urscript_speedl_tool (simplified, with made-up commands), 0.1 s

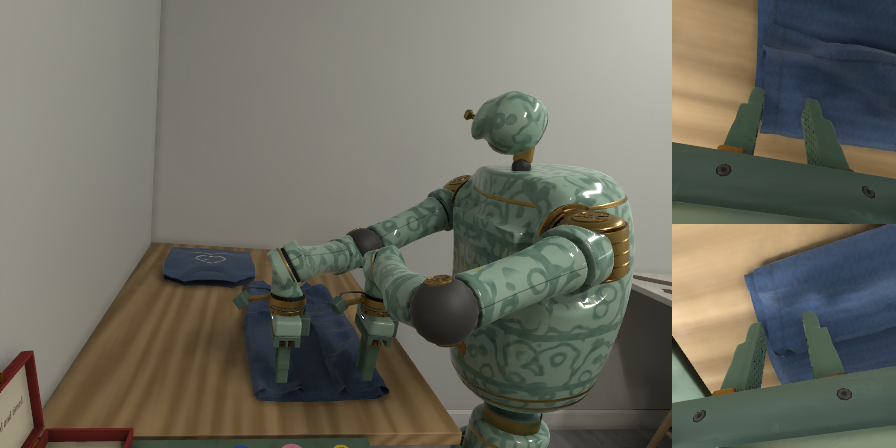R -53 470 909, 1 100 1, -18 -1 98, 33. L 109 468 948, -7 100 -1, -18 0 98, 34. Base. Camera 1319, 2 19 98, 99 -11 0

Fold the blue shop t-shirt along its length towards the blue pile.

right: speedl(in_tool([0.000, -0.005, 0.078, 0.00, 0.00, 0.00]), a=5)
right: rq_move(179)
left: speedl(in_tool([-0.009, 0.004, 0.085, 0.00, 0.00, 0.00]), a=5)
left: rq_move(177)
set_base([0.000, 0.000, 0.00])
